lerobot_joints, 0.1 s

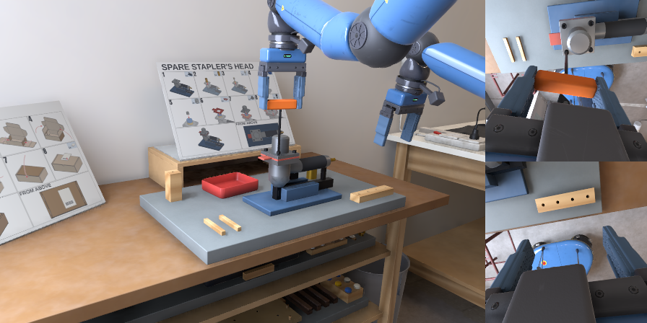R joints -7 9 103 -2 -101 8, 524 -169 203, 20 0 -98, -3 -100 0, 94. L joints -11 41 70 0 -110 -7, 644 104 291, 1 0 -100, -31 -95 0, 75. Torso joints 845. Base. Camera -102 741 419, 79 -56 -27, -58 -82 2
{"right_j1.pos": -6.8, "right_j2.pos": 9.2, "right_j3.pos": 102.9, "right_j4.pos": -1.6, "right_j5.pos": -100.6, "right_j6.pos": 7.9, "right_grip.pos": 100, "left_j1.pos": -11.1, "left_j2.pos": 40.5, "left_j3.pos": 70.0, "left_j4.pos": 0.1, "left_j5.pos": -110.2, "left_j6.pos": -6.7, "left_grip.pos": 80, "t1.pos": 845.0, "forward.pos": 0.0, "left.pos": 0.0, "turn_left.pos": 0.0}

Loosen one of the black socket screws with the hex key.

{"right_j1.pos": -6.8, "right_j2.pos": 9.2, "right_j3.pos": 102.8, "right_j4.pos": -1.6, "right_j5.pos": -100.7, "right_j6.pos": 7.9, "right_grip.pos": 100, "left_j1.pos": -11.1, "left_j2.pos": 40.3, "left_j3.pos": 70.2, "left_j4.pos": -0.1, "left_j5.pos": -110.2, "left_j6.pos": 19.8, "left_grip.pos": 70, "t1.pos": 844.9, "forward.pos": 0.0, "left.pos": 0.0, "turn_left.pos": 0.0}
